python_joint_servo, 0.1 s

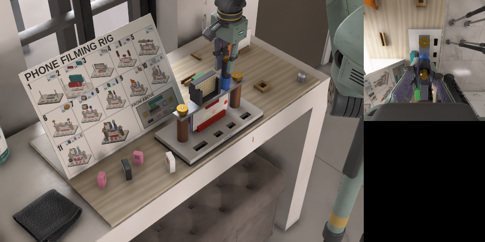R joints 48 113 -63 123 -56 98 -9, 541 126 210, 0 0 -100, -100 -3 0, 20. Torso joints 611. Base. Camera -235 953 1039, 56 -48 -68, -65 -76 0
arm.servo_j([0.845, 1.979, -1.102, 2.139, -0.970, 1.704, -0.164])
arm.gripper.move(0.020)
torso.move(0.611)
base.move(0.000, 0.000, 0.000)

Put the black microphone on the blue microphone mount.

arm.servo_j([0.846, 1.969, -1.118, 2.156, -0.985, 1.690, -0.160])
arm.gripper.move(0.017)
